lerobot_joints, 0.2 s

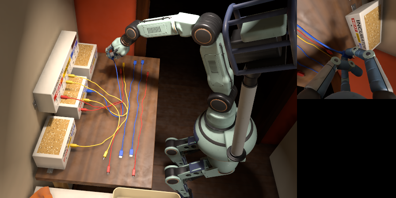R joints 24 7 100 9 31 29, 523 -221 143, 47 -20 -86, 43 -80 42, 16, tips 0 28 102, 10 -1 141, -10 -1 141. Torso joints 148. Base. Camera 345 938 1129, -2 -67 -74, -100 -5 7
{"j1.pos": 23.8, "j2.pos": 7.4, "j3.pos": 100.3, "j4.pos": 8.6, "j5.pos": 31.1, "j6.pos": 29.1, "grip.pos": 12, "thumb_x.pos": 0.0, "thumb_y.pos": 28.4, "thumb_z.pos": 101.6, "index_x.pos": 10.2, "index_y.pos": -0.5, "index_z.pos": 140.8, "middle_x.pos": -9.9, "middle_y.pos": -0.6, "middle_z.pos": 140.6, "t1.pos": 147.6, "forward.pos": 0.0, "left.pos": 0.0, "turn_left.pos": 0.0}

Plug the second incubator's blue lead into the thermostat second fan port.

{"j1.pos": 29.2, "j2.pos": 5.3, "j3.pos": 100.1, "j4.pos": 31.2, "j5.pos": 35.2, "j6.pos": 6.3, "grip.pos": 13, "thumb_x.pos": 0.0, "thumb_y.pos": 28.3, "thumb_z.pos": 101.9, "index_x.pos": -10.9, "index_y.pos": -2.9, "index_z.pos": 126.9, "middle_x.pos": 12.0, "middle_y.pos": -2.4, "middle_z.pos": 126.3, "t1.pos": 147.6, "forward.pos": 0.1, "left.pos": 0.0, "turn_left.pos": 0.0}
